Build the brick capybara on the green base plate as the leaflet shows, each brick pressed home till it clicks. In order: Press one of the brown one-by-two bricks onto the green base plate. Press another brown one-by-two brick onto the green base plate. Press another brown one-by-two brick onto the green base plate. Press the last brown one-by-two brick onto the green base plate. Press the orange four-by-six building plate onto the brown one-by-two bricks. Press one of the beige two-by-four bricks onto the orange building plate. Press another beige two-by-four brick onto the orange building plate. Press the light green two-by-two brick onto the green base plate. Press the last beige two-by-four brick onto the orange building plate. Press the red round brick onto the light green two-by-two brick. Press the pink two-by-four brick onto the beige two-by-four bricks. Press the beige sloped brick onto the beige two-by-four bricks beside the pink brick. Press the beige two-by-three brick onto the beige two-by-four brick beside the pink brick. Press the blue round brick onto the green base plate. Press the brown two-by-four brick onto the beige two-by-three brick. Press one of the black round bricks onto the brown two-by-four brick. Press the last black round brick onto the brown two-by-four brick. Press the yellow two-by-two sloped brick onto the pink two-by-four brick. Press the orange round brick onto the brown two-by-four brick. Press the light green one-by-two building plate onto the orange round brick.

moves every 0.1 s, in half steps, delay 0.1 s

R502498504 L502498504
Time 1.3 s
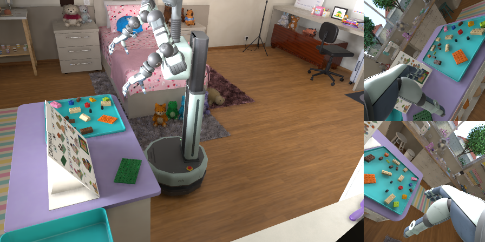C532 R414643663500600500401500483081t513490603i518589604m503590605r489590602e453583730 L451661568500600500599500517081t513510603i518411604m503410605r489410602e473582624

B500502504
B501506513
B502512526
B502518539
R504500494 L504502494 B502524550
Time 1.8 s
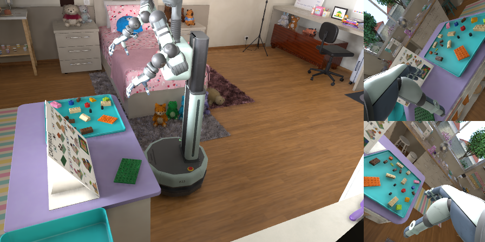C532 R416643655500600499403500477081t513490603i518589604m503590605r489590602e452583725 L458660562500600500597500523081t513510603i518411604m503410605r489410602e476582619

B502528558
B502531565
B502533571
B502535573
B503535574
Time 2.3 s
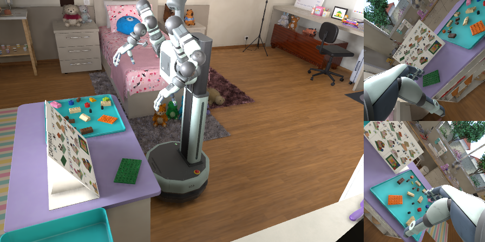C532 R432643616500600500411500454081t513490603i518589604m503590605r489590602e449583695 L495661536500600500589500546081t513510603i518411604m503410605r489410602e497582598

B503533571
B502531567
B502529560
B502525552
B502519542
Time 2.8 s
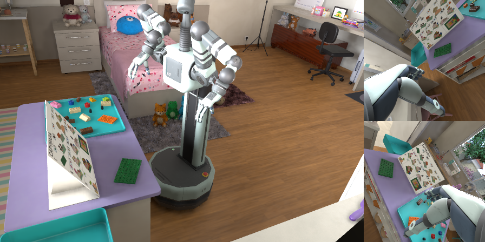C532 R458643581500600500426500433081t513490603i518589604m503590605r489590602e454583661 L540661520500600500574500567081t513510603i518411604m503410605r489410602e526582580

B501514530
B501508516
B501503507
B503503510
B507507521
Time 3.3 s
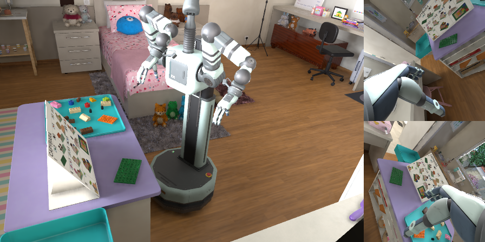C532 R468643571500600500432500427081t513490603i518589604m503590605r489590602e458583649 L554661517500600500569500573081t513510603i518411604m503410605r489410602e538582575

B511511535
B515516547
B518520557
B520523564
B521524569
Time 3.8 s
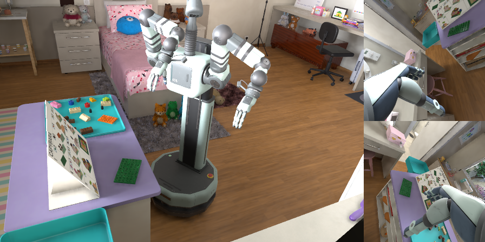C532 R484643551501600500445500417081t513490603i518589604m503590605r489590602e461583629 L578661513500600500555500583081t513510603i518411604m503410605r489410602e551583568

B521525572
B521526574
B521526573
B521524568
B519521561
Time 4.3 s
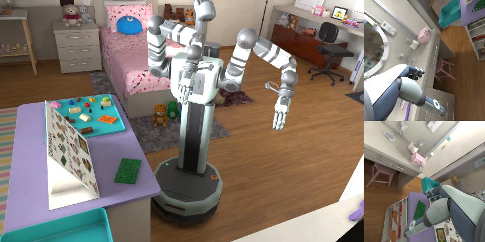C532 R518643526500600500470500405081t513490603i518589604m503590605r489590602e475583594 L619661515500600500530500595081t513510603i518411604m503411605r489410602e578582560

B516518554
B513515544
B510511532
B506506519
hold
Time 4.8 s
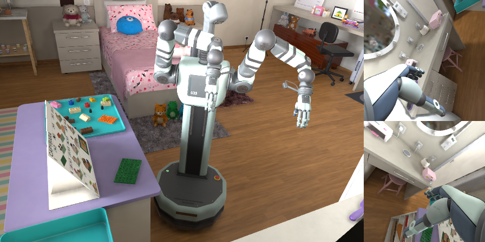C532 R542643515500600500487500401081t513490603i518589604m503590605r489590602e488583573 L643661522500600500513500599081t513510603i518411604m503410605r489410602e596582559

hold
hold
hold
hold
hold
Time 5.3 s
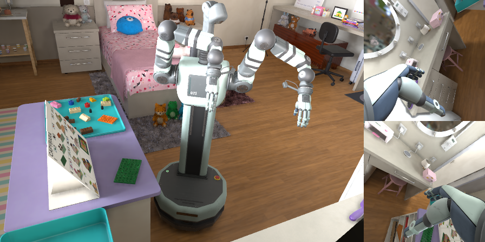C532 R542643515501600500487500401081t513490603i518589604m503590605r489590602e489583572 L643661522500600500513500599081t513510603i518411604m503410605r489410602e597582559

hold
hold
hold
Rm500499500
Ri498500500m500484499r500491501
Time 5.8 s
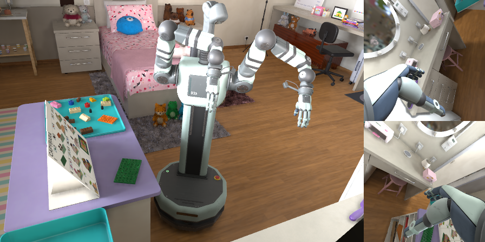C532 R542643515500600500487500401081t513490603i518589604m503590605r489590602e489583572 L643661522500600500513500599081t513510603i518411604m503410605r489410602e597582559

Ri496500500m500463488r500464495
Ri496500500m501454468r502447472
Rm502466464r502458456
Rm501485474r502482465
Rr501497483
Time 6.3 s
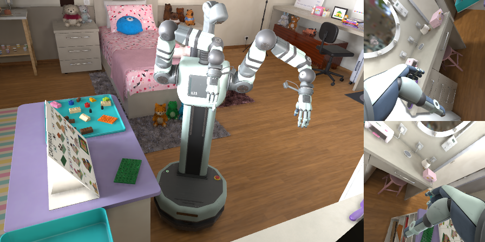C532 R542643515500600500487500401061t513490603i514588604m505538572r491534568e490583572 L644661522500600500513500599081t513510603i518411604m503410605r489410602e597582559

Rm500499494r500499494
Ri499499500r500500495
R497508504t500503501i499496501
R494520505500502500500t500507501i500493499m500500499
R486540509500504500500t500509499i500493494
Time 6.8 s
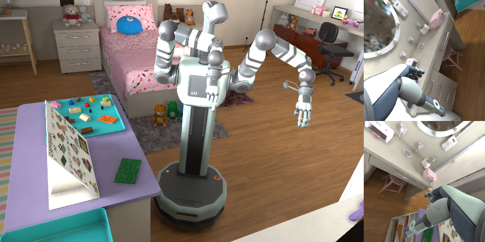C532 R542644515500600500487500401056t513491604i513583606m505536563r491533556e489583572 L644661522500600500513500599081t513510603i518411604m503410605r489410602e597582559

R482566513500508500500t500510494i500491490
R477592517500516500500t500511489i500492488e512510483
R472612520500524500500t500511488i500491491
R469620524499532498500t500510492i500497496
R466620523499538498500t499503496i500497499
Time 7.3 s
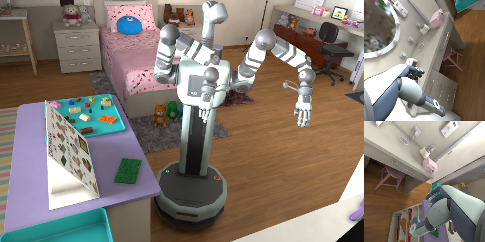C532 R536668519500600500472501404031t513509593i513568592m505536563r491533555e491586566 L644661522500600500513500599081t513510603i518411604m503410605r489410602e597582559

R451612519498542501500t500503499i500498500e553538466
R431600517498544501500t500503499i500497499e537534471
R406576516499544498500t501508499i501493498m500500498r500501498e501528469
R385546510499544498500t500501499i500498499m500500499r500501500e464518471
R373522507500544500500t500498500i500501500r500500501e441508477
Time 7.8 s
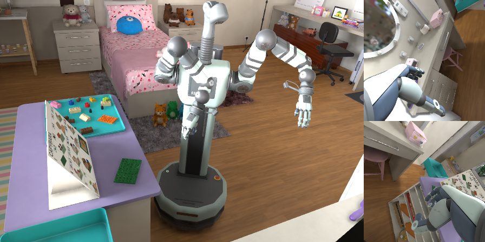C532 R518695523501600500436500423020t513516590i514562591m505537562r491534554e500596556 L644661522500600500513500599081t513510603i518411604m503410605r489410602e597582559

R371508508500544500500m500500501e428502488
R371502513500544500500i500502501e422500495
R372500519501544502500e425496505
R373500527501544502500e438488518
R376500532498544501500e436490524
